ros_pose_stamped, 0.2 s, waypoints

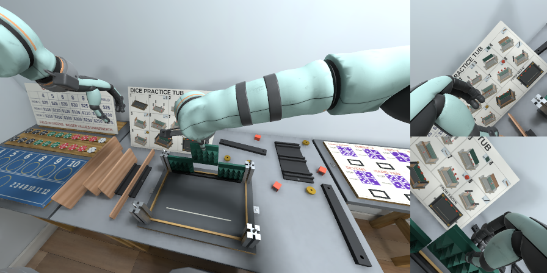R 472 95 195, -2 -2 -100, 100 3 -2, 4, tips 13 31 105, 21 47 106, 5 46 105. L 430 333 322, 0 0 -100, -100 0 0, 39, tips 13 -13 104, 20 -65 105, 5 -65 105. Base. Camera 169 20 517, 72 17 -67, 20 -98 -3
right_pose: {position: {x: 0.4717, y: 0.0946, z: 0.1948}, orientation: {x: -0.697, y: -0.717, z: 0.013, w: 0.002}}
right_gripper: {position: 0.0036}
right_thumb: {thumb_x: 0.0126, thumb_y: 0.0306, thumb_z: 0.1046}
right_index: {index_x: 0.0206, index_y: 0.0471, index_z: 0.1057}
right_middle: {middle_x: 0.0053, middle_y: 0.0465, middle_z: 0.1050}
left_pose: {position: {x: 0.4301, y: 0.3330, z: 0.3221}, orientation: {x: -0.707, y: 0.707, z: -0.001, w: 0.001}}
left_gripper: {position: 0.0393}
left_thumb: {thumb_x: 0.0127, thumb_y: -0.0134, thumb_z: 0.1042}
left_index: {index_x: 0.0199, index_y: -0.0654, index_z: 0.1054}
left_middle: {middle_x: 0.0050, middle_y: -0.0652, middle_z: 0.1051}
base: {forward: 0.0000, left: 0.0000, turn_left: 0.000}

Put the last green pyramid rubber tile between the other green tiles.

right_pose: {position: {x: 0.4710, y: 0.0949, z: 0.1719}, orientation: {x: -0.697, y: -0.717, z: 0.013, w: 0.002}}
right_gripper: {position: 0.0000}
right_thumb: {thumb_x: 0.0127, thumb_y: 0.0425, thumb_z: 0.1006}
right_index: {index_x: 0.0196, index_y: 0.0429, index_z: 0.1043}
right_middle: {middle_x: 0.0046, middle_y: 0.0409, middle_z: 0.1031}
left_pose: {position: {x: 0.4302, y: 0.3330, z: 0.3221}, orientation: {x: -0.707, y: 0.707, z: -0.001, w: 0.001}}
left_gripper: {position: 0.0395}
left_thumb: {thumb_x: 0.0128, thumb_y: -0.0132, thumb_z: 0.1042}
left_index: {index_x: 0.0199, index_y: -0.0660, index_z: 0.1054}
left_middle: {middle_x: 0.0050, middle_y: -0.0648, middle_z: 0.1051}
